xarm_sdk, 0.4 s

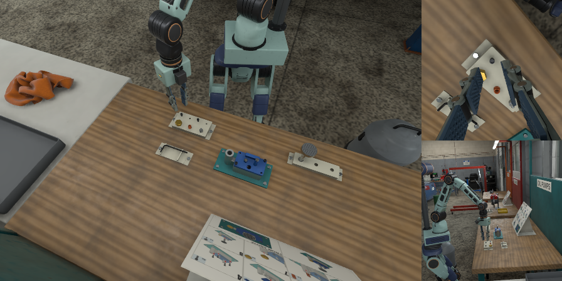R 372 -272 97, 1 0 -100, -65 76 -1, 32. Base. Camera 888 -139 681, -52 -1 -85, -4 100 1
arm.set_servo_cartesian([372.5, -272.2, 96.8, -179.6, 0.6, -139.3])
arm.set_gripper_position(199)
base.move(0.0, 0.0, 0.0)

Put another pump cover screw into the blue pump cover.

arm.set_servo_cartesian([372.6, -272.2, 76.8, -179.8, 0.1, -139.7])
arm.set_gripper_position(106)
base.move(0.0, -0.1, 0.0)
